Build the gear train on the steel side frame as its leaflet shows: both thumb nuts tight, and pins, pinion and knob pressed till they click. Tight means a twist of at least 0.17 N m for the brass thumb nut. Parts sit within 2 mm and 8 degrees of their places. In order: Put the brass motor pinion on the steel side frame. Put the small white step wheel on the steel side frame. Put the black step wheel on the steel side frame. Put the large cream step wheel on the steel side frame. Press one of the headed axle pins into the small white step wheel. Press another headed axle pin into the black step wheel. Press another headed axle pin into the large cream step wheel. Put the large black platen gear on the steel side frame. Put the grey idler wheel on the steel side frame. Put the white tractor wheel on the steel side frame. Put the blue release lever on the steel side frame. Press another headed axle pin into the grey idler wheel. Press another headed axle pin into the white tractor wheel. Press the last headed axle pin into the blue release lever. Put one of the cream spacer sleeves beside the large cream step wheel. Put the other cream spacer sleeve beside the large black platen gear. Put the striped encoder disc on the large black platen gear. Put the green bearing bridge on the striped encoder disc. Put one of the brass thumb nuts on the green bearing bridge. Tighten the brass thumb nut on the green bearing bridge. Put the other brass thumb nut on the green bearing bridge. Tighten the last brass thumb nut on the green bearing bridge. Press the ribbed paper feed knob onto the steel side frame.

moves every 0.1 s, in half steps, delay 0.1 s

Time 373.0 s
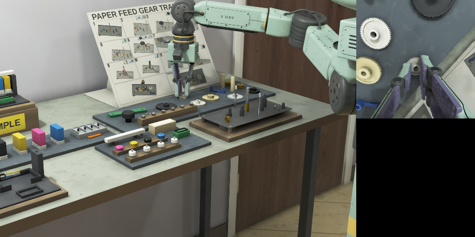C520 R505632687500600500403500525013e592581665

hold
hold
R501492498
R502474494
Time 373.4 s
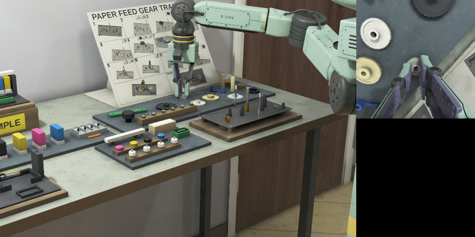C520 R505632687500600500403500525012e592581665

R511456478
R521448454
R531456432
R539472416
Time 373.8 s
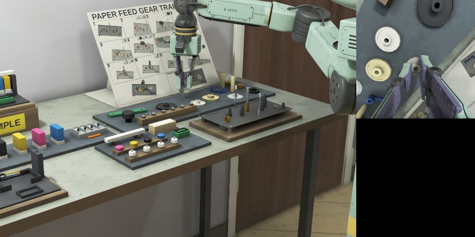C520 R507625682499600500403499525012e595577664

R540488410
R541492408
R542494406
R542494406
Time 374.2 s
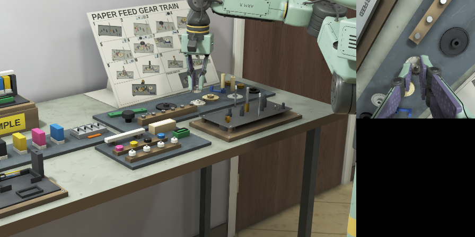C520 R516621663499600501403499525012e606573663

R542494406
R541494408
R541494408
R540496412
